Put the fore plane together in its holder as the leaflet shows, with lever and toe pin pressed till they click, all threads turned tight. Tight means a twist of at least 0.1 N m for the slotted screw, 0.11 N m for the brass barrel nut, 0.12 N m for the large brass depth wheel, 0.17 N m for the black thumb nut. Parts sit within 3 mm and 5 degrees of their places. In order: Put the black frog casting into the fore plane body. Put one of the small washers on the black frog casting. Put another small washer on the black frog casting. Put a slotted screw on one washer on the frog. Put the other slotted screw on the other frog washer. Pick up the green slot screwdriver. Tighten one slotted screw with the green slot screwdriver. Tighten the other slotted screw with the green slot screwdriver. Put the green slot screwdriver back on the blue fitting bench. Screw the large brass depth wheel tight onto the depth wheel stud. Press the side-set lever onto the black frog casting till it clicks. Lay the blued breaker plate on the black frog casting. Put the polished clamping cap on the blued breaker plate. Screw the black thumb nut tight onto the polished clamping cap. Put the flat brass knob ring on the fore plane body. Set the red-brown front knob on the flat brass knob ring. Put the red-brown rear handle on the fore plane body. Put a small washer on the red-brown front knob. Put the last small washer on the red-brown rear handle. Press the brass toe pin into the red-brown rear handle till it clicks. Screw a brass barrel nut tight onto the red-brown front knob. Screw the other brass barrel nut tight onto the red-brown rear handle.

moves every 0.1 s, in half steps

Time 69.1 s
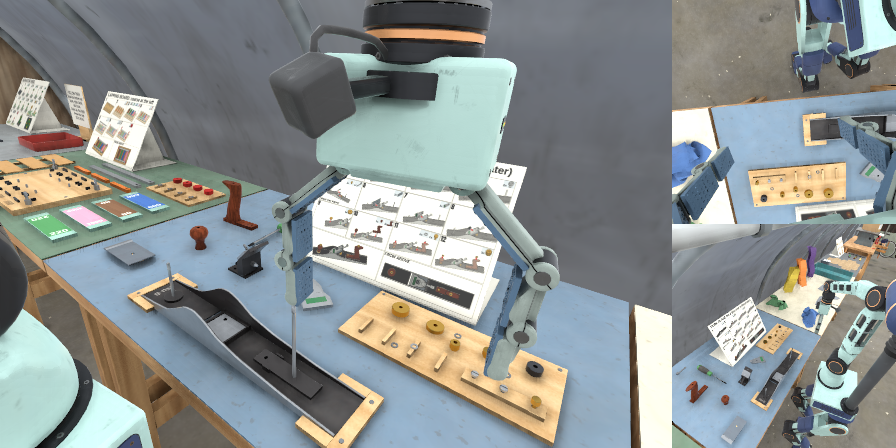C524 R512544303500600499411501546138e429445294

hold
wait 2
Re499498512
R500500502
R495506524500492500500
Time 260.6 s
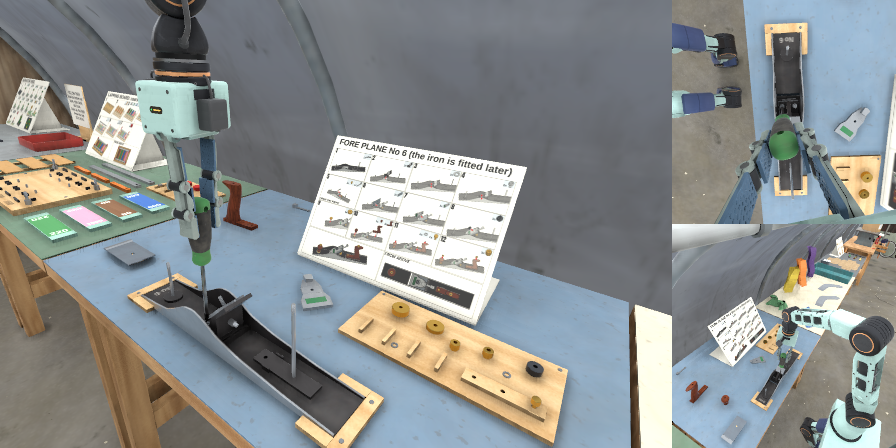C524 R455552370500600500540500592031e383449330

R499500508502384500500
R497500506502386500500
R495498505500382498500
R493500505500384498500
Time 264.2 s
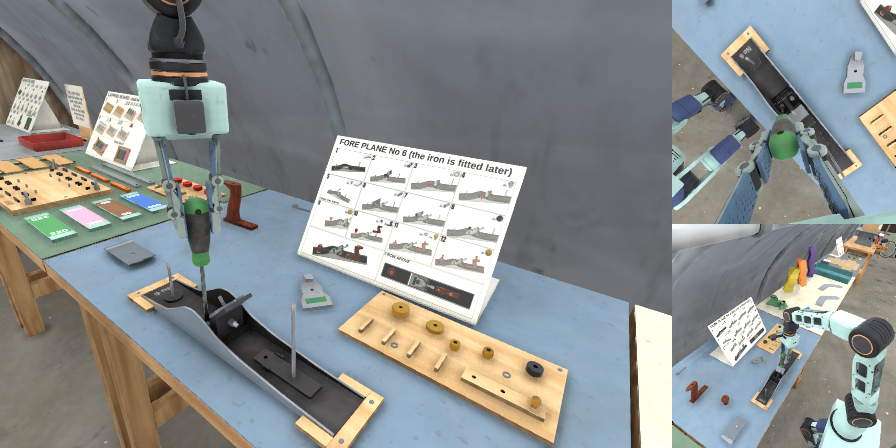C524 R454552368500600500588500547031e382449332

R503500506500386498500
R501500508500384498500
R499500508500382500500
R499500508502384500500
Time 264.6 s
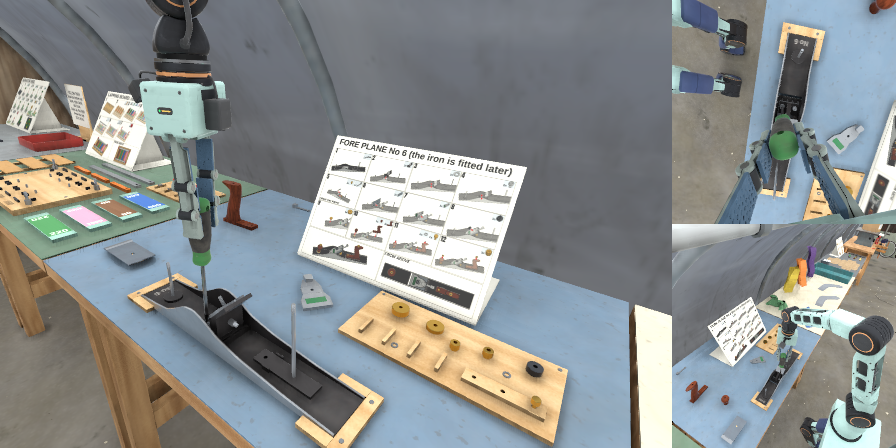C524 R455552370500600500508500600031e384449331

R497500508502384500500
R495500505500384498500
R494498503500386498500
R492498503502390500500
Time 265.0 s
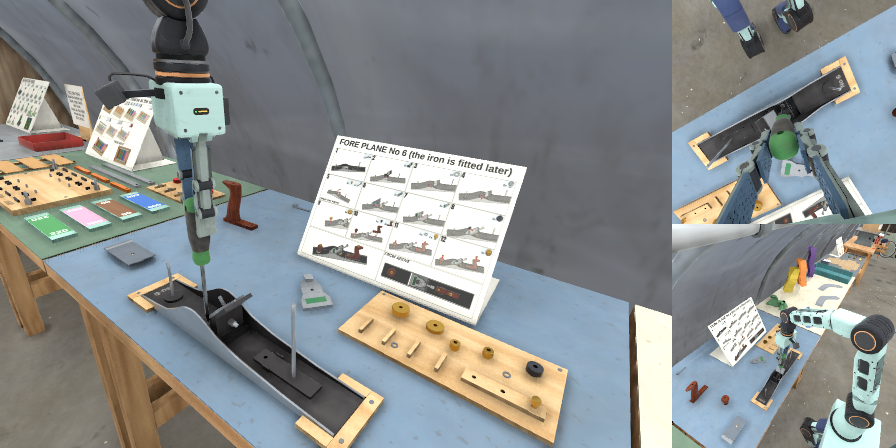C524 R454552371500600500428500569031e385448329

R496502502500430500500
R498504500500474500500
R498508500
R500510500
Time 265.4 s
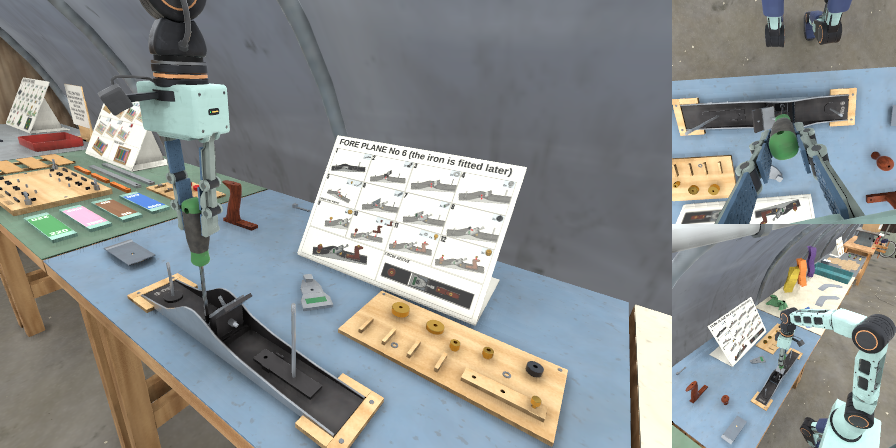C524 R453553372500600500409500542031e385448328

hold
hold
R500500500
R498494500
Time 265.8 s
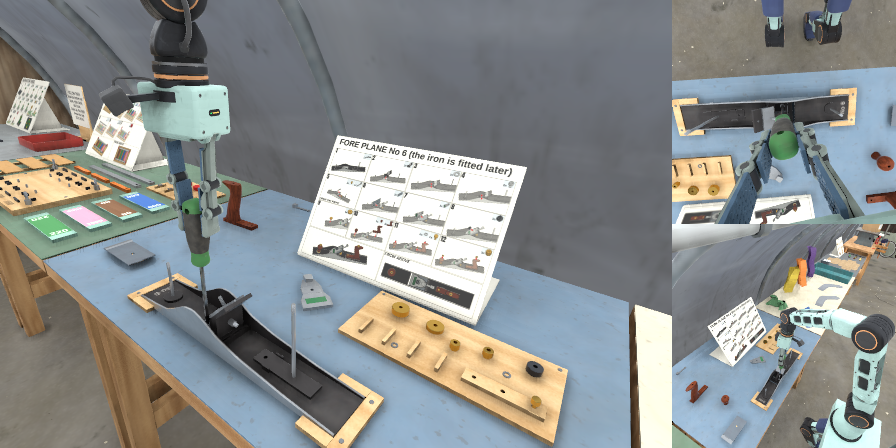C524 R453553372500600500409500542031e385448328

hold
R500500498
R502508500
R500510500
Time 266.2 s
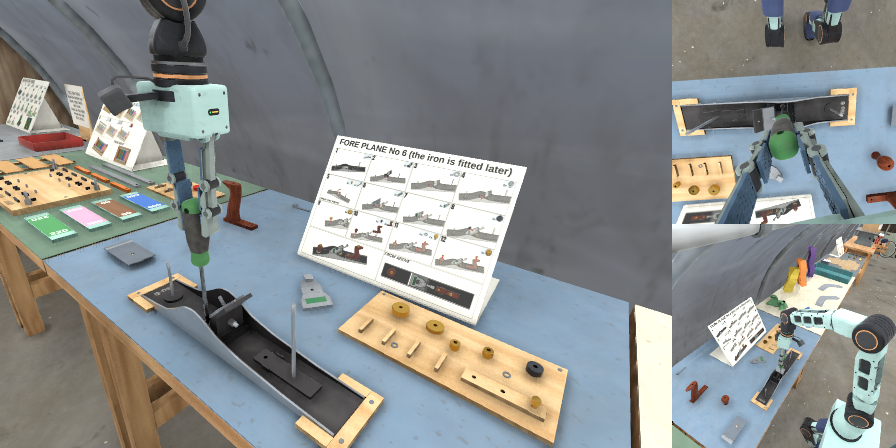C524 R453553372500600500410500543031e385448328

hold
hold
R500500500
R500494500
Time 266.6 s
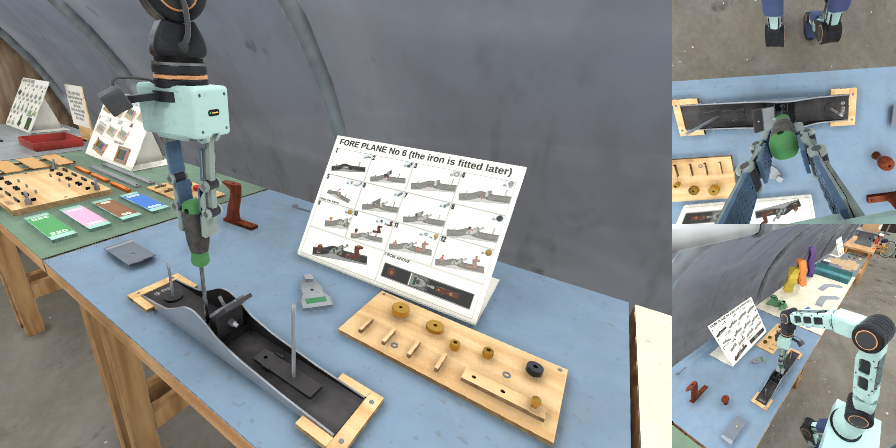C524 R453553372500600500410500543031e385448328

R498494498
R498500498
R500508500
R500510500
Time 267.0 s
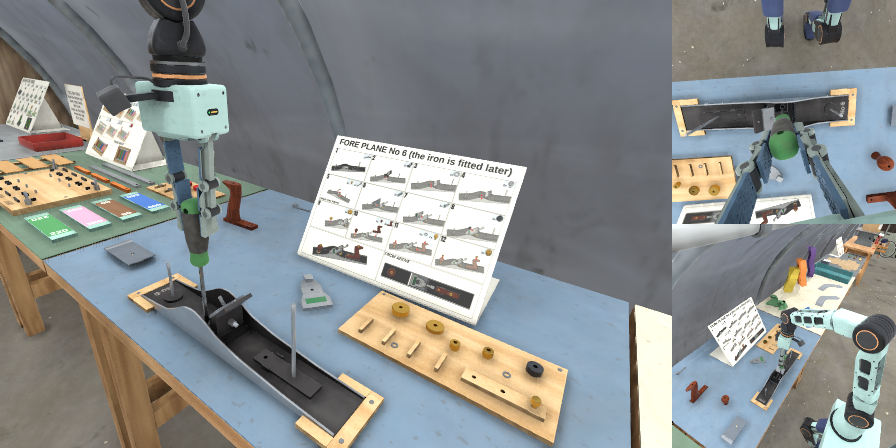C524 R453553371500600500410500543031e385448328

hold
hold
R500500500
R500494500
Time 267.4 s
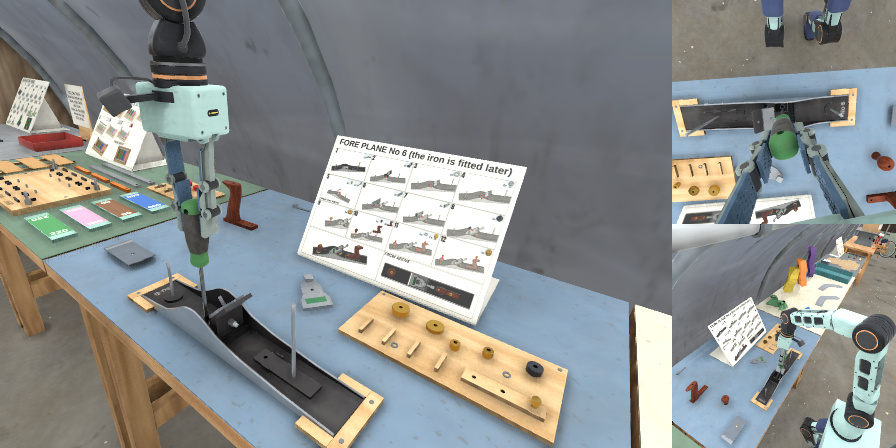C524 R453553371500600500410500543031e385448328

hold
R500500498
R500508500
R500510500
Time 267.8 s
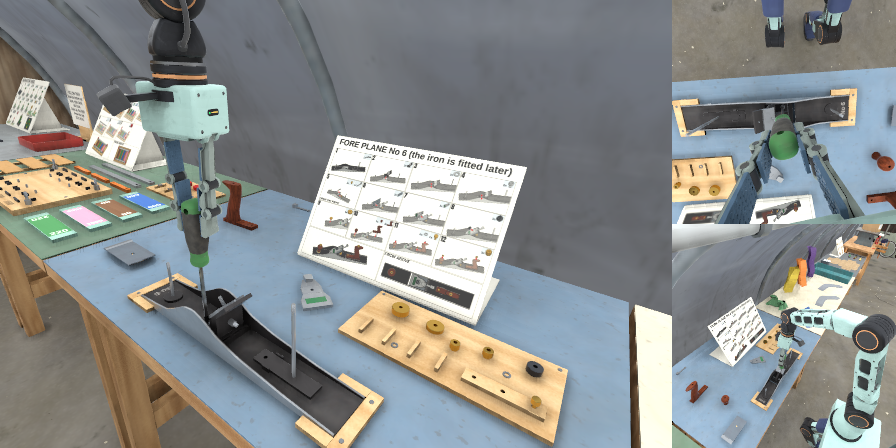C524 R453553371500600500410500543031e385448328

hold
hold
R500500500
R500496500
hold
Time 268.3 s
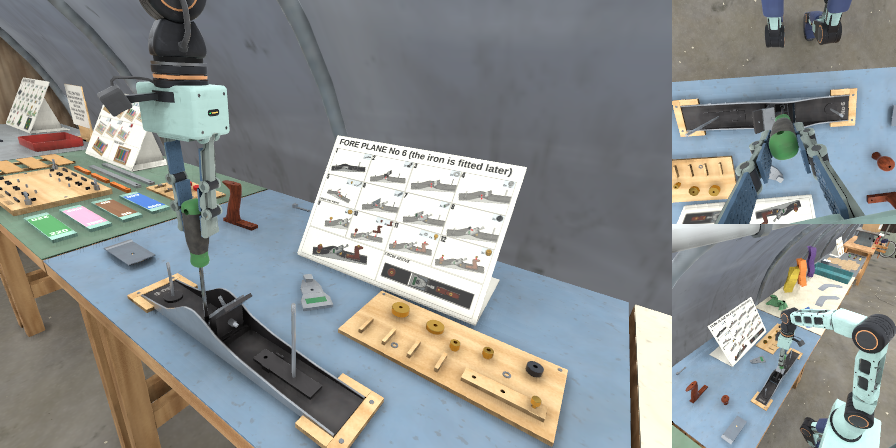C524 R453553371500600500410500543031e385448328

hold
R500504502
R500510502
R500508500
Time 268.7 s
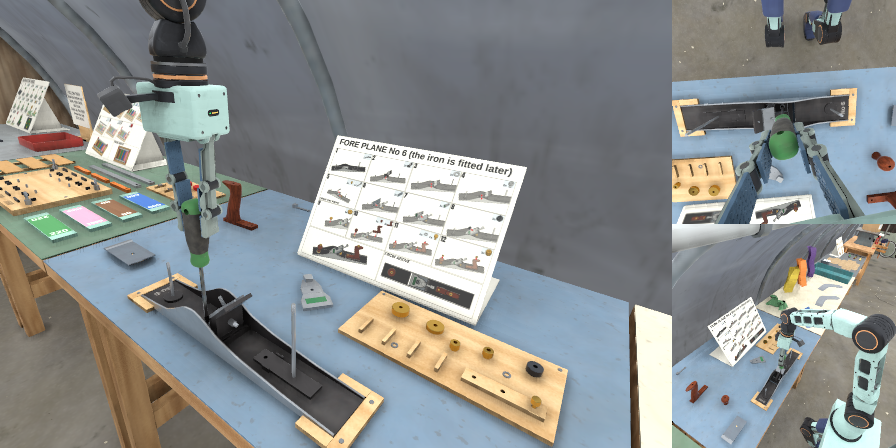C524 R453553371500600500410500543031e385448328

hold
hold
R500500500
R500494500
hold
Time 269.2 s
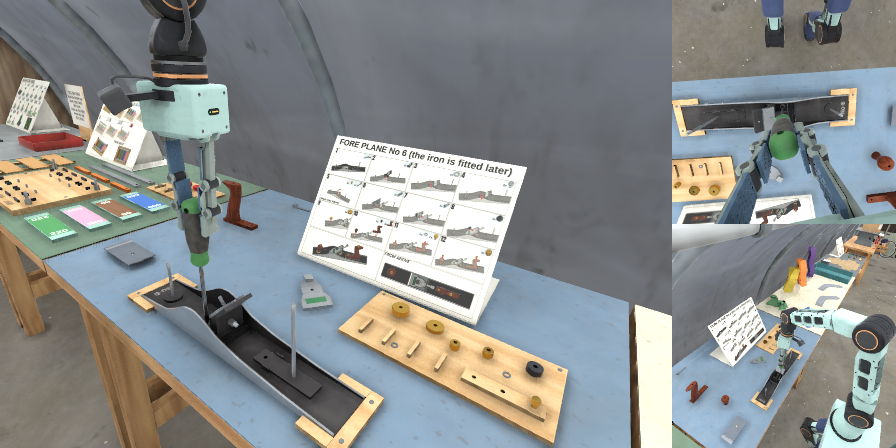C524 R453553371500600500410500543031e385448328

R500500500
R500506500
R500510500
hold
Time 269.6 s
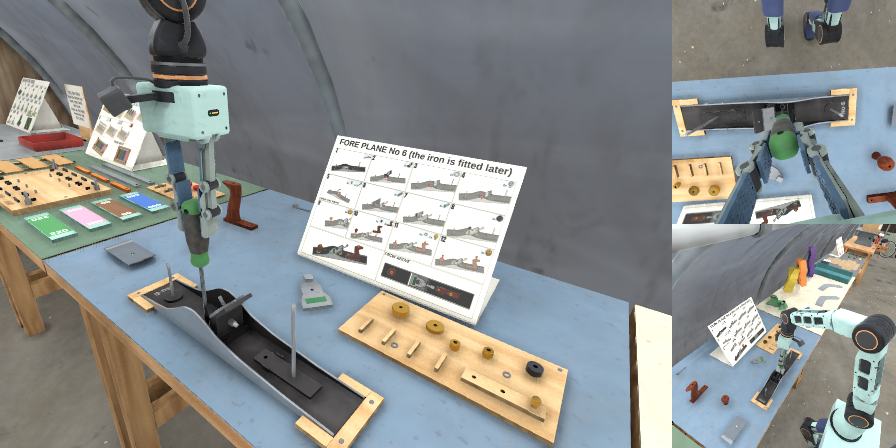C524 R453553371500600500410500543031e385448328

hold
R500500500
R498494500
R498494498
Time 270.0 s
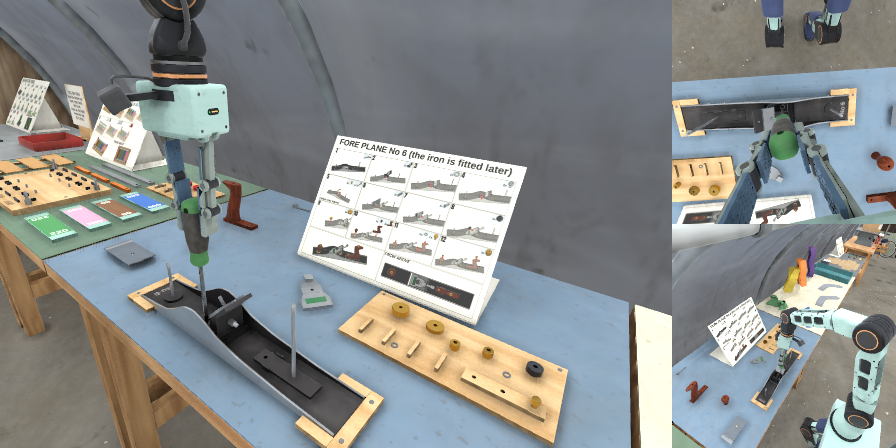C524 R453553371500600500410500543031e385448328

R500500498
R500508500
R500510500
hold
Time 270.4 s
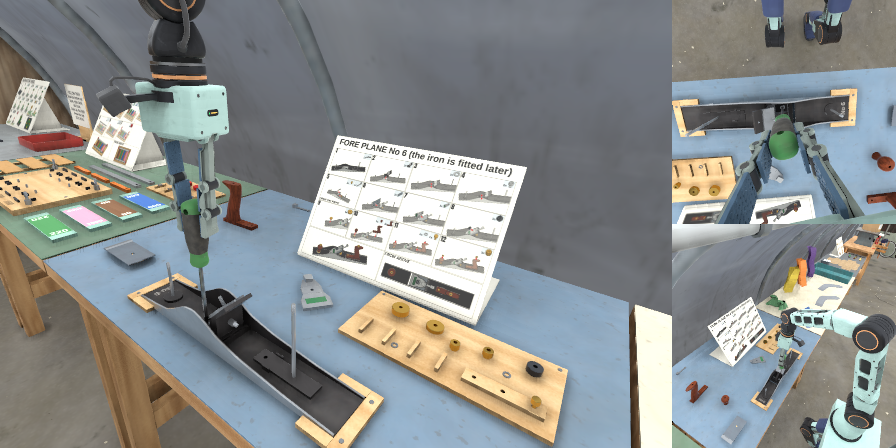C524 R453553371500600500410500543031e385448328

R500508500
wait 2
R500500500
R500496500
hold
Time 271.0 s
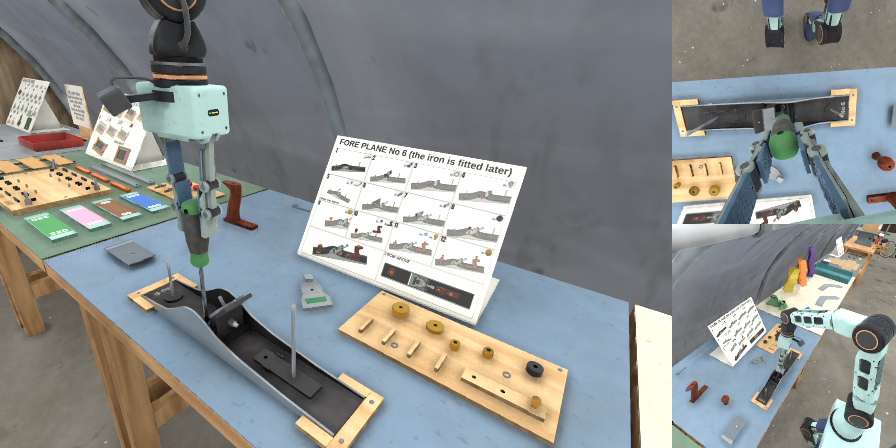C524 R453553371500600500410500543031e385448328

hold
R500504500
R500510500
hold
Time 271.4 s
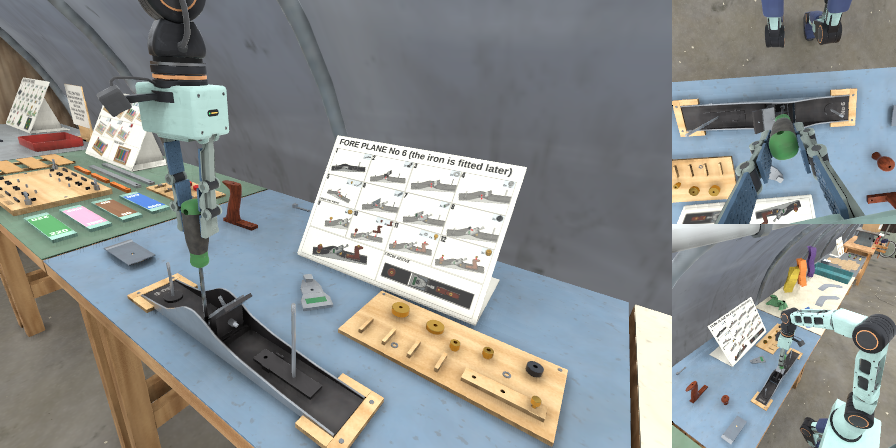C524 R453553371500600500410500543031e385448328

hold
R500500500
R500492502
R502480504
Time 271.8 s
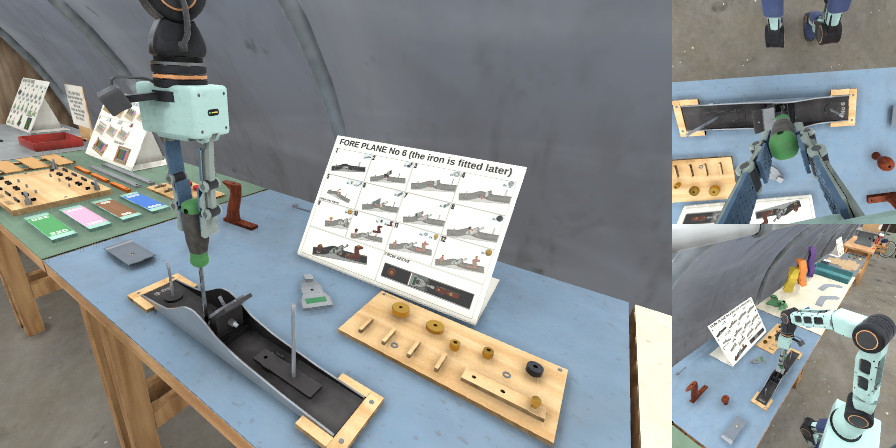C524 R453553371500600500410500543031e385448327

R503476506
R503484506
hold
hold
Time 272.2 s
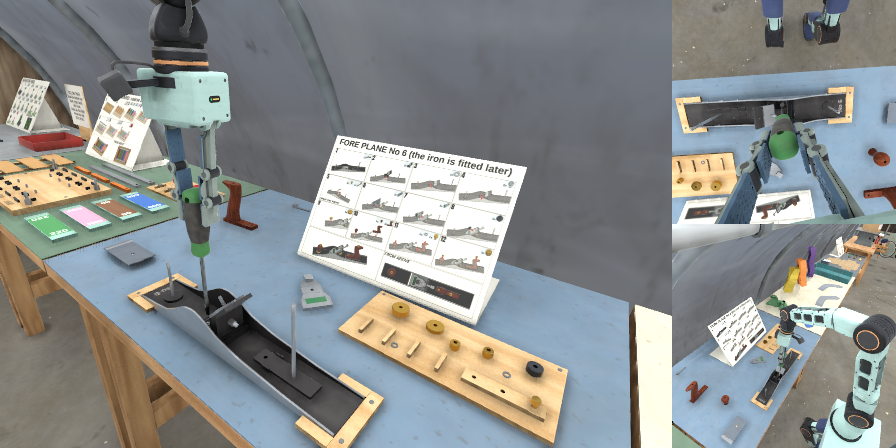C524 R454549372500600500410500543031e385448327

hold
hold
R500482500
R498466500
R487458494
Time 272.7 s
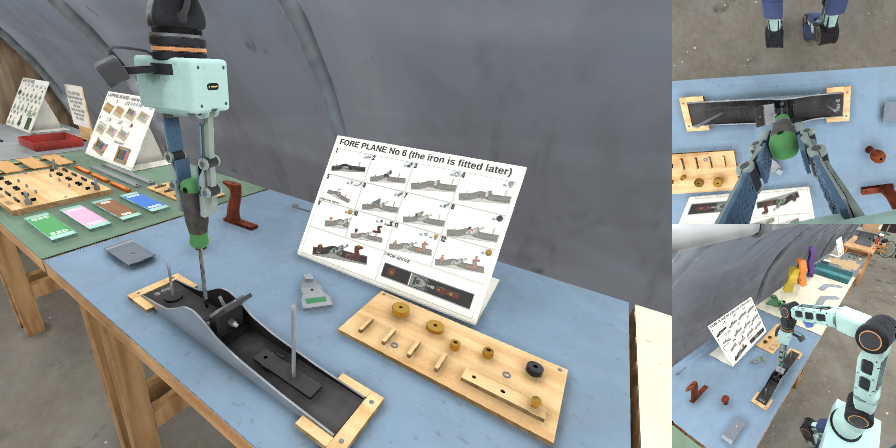C524 R453544372500600500410500543031e384448326

R477460491
R481464504
R493470525
R520484555
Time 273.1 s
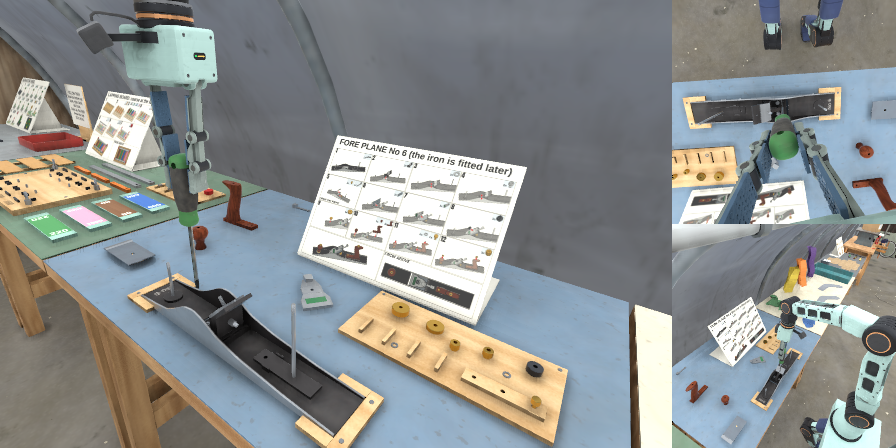C524 R450537375500600500410500543031e381447323

R544502572e538524573
R557522575
R558538569
R556554555
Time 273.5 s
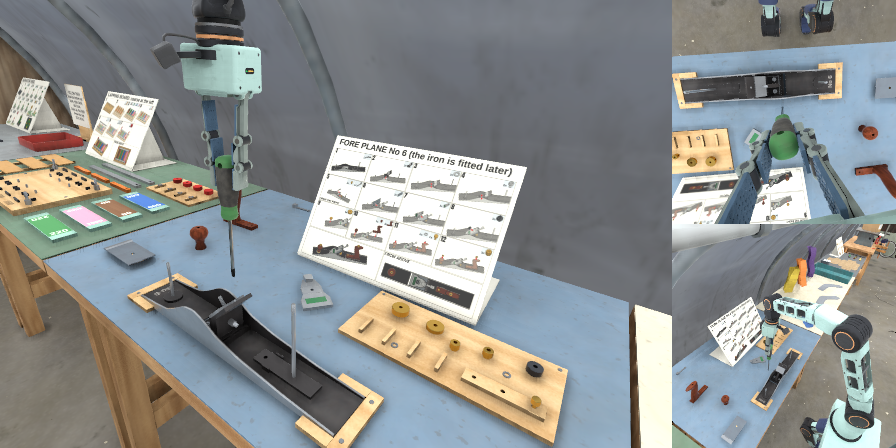C524 R462543391499600499410500543031e391454340

R551564546
R542558533
R528540521
R515520510
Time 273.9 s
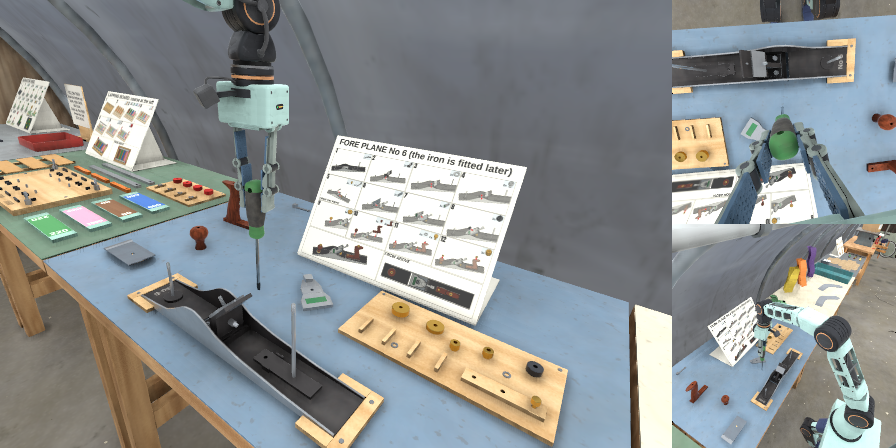C524 R470554398499600500410500543031e400461350

hold
R500500500
hold
hold
R500506498
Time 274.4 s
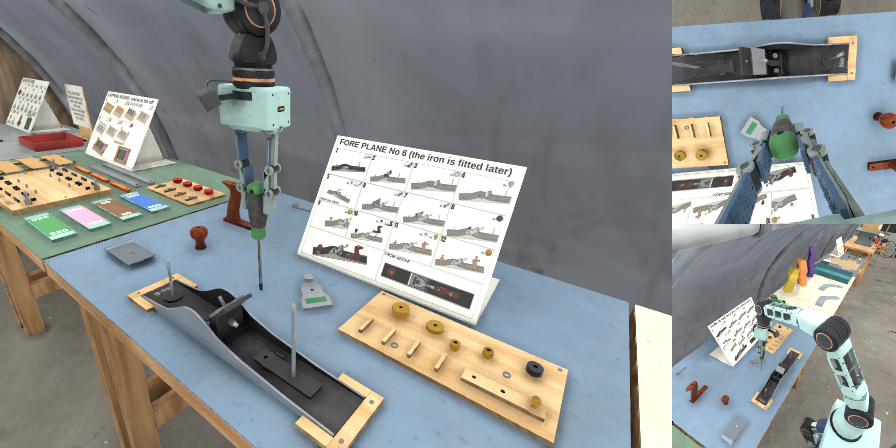C524 R470554398500600500410500543031e400462350

R500514498
R500518500
R500516500
R498516500
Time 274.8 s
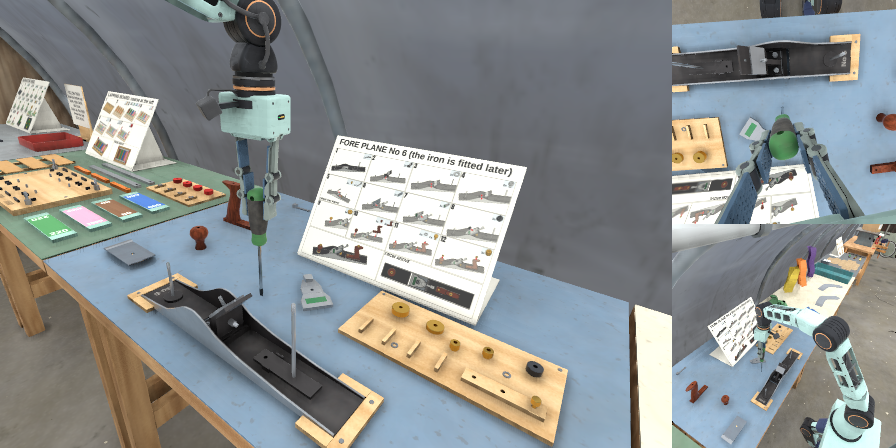C524 R470558398500600500410500543031e400462351

R500514500
R500508500
R500504500
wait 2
R500500500
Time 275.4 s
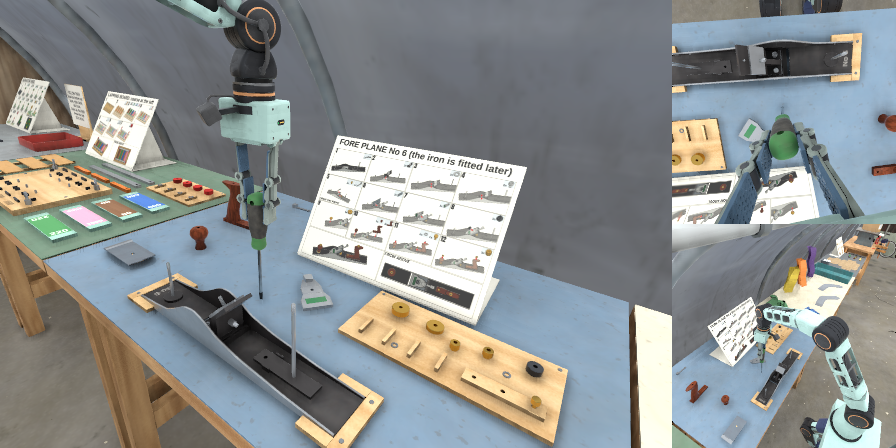C524 R470559398500600500410500543031e401463351

hold
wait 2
R500500500500500500506
hold
hold
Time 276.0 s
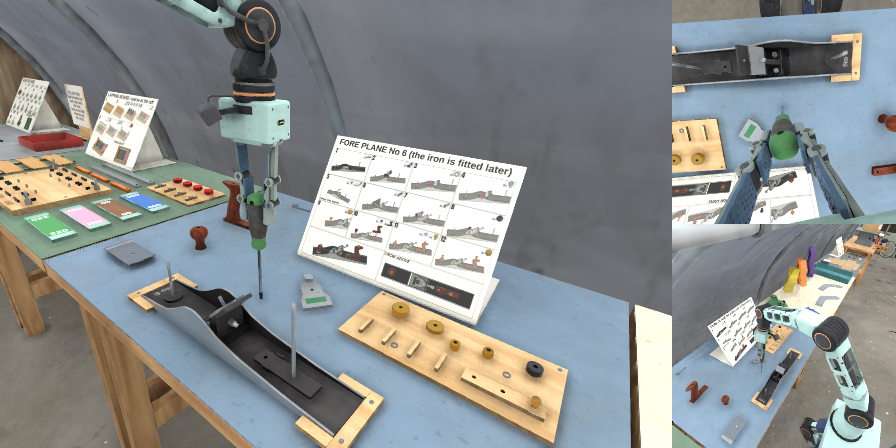C524 R470559398500600500410500543031e401462351

R500502498
R501504494
R499504492
R499504492
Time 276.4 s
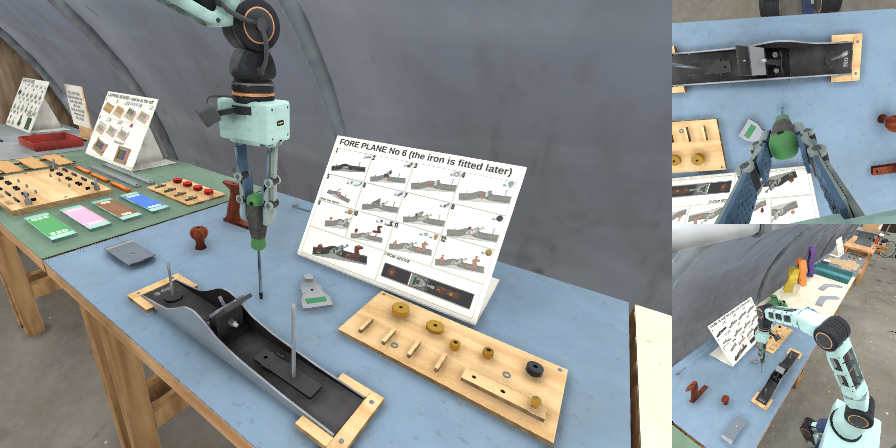C524 R470559397500600501410499543032e400462350

R499504492
R499504492
hold
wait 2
R502504498498500500490
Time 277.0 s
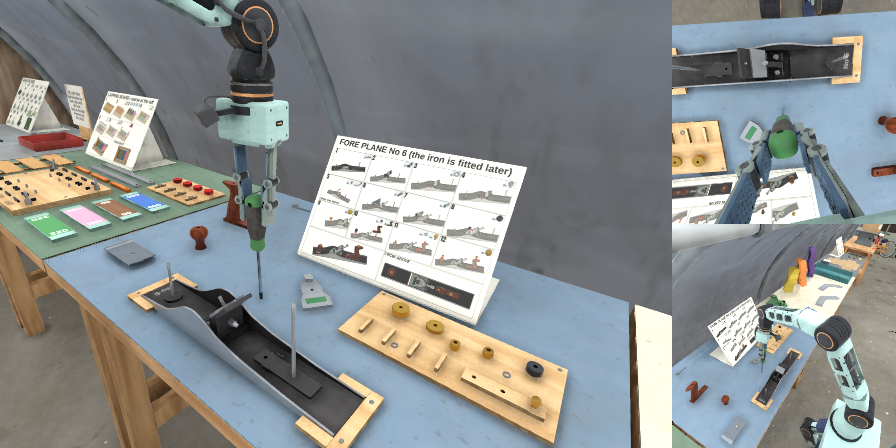C524 R470559396500600501410499543032e400461349

hold
hold
hold
hold
hold
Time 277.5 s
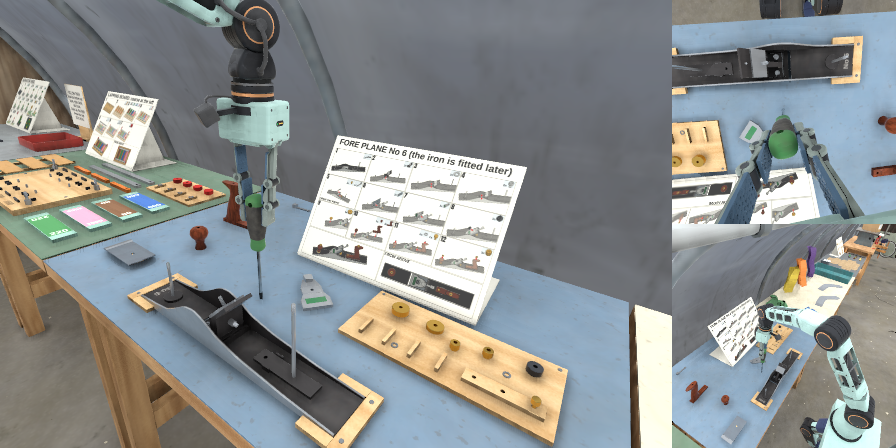C524 R470559396499600501409499542031e400462349

R498478500
R494450503
R482428512
R472422513
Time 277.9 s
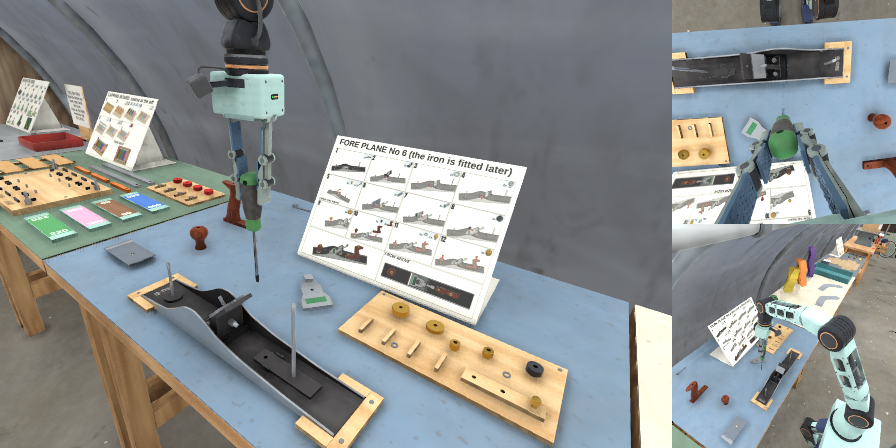C524 R467548397500600500410500543031e398460348

R474428483
R480444445
R477476423
R467508422
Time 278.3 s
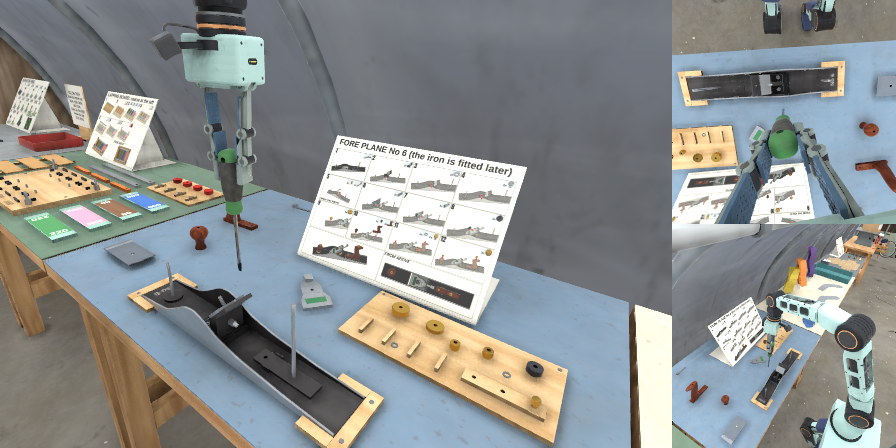C524 R462539385500600501410500543031e391453338

R460536427
R461548437
R468546452
R480530467
